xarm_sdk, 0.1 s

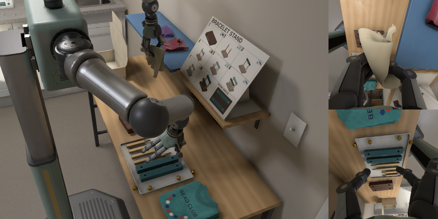R 374 -309 206, 0 27 -96, -100 1 1, 60, tips 0 -40 145, 23 102 130, 0 38 146, -23 103 129. L 497 174 406, 9 0 -100, 99 4 9, 0, tips 0 6 141, 23 -14 146, 0 -12 147, -23 -14 146. Base. Camera -17 -1105 1113, 33 72 -61, 92 -39 3
right.set_servo_cartesian([374.0, -308.8, 206.2, 179.7, 15.9, -90.7])
right.set_gripper_position(406)
right.move_thumb(0.0, -40.0, 144.7)
right.move_index(23.0, 101.5, 130.2)
right.move_middle(0.0, 37.9, 146.4)
right.move_ring(-23.0, 102.6, 129.1)
left.set_servo_cartesian([497.4, 173.9, 406.4, 174.8, 0.1, 92.6])
left.set_gripper_position(2)
left.move_thumb(0.0, 6.2, 141.5)
left.move_index(23.0, -14.4, 146.3)
left.move_middle(0.0, -11.8, 147.0)
left.move_ring(-23.0, -14.4, 146.2)
base.move(0.0, 0.0, 0.0)

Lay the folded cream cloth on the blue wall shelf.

right.set_servo_cartesian([374.0, -309.0, 206.2, 179.7, 15.9, -90.7])
right.set_gripper_position(408)
right.move_thumb(0.0, -39.6, 145.3)
right.move_index(23.0, 102.9, 128.8)
right.move_middle(0.0, 38.3, 146.5)
right.move_ring(-23.0, 102.5, 129.2)
left.set_servo_cartesian([504.5, 176.5, 404.3, 174.6, -0.5, 90.1])
left.set_gripper_position(0)
left.move_thumb(0.0, -1.1, 137.8)
left.move_index(23.0, -14.5, 146.2)
left.move_middle(0.0, -0.7, 142.9)
left.move_ring(-23.0, -14.5, 146.1)
